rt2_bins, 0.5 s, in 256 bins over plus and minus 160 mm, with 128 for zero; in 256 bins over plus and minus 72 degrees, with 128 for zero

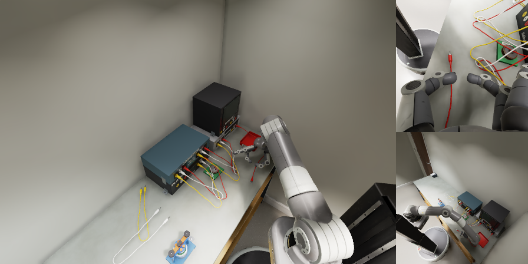R 159 -536 65, 38 59 -71, 91 -39 16, 20, tips 0 -23 158, 30 125 157, 0 21 160, -30 125 157. Base. Camera 378 272 1017, 11 -74 -67, -99 -14 -1

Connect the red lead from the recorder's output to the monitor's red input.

0 120 149 124 131 132 143 221 128 128 128 128 128 128 128 128 128 128 128 128 128 128 128
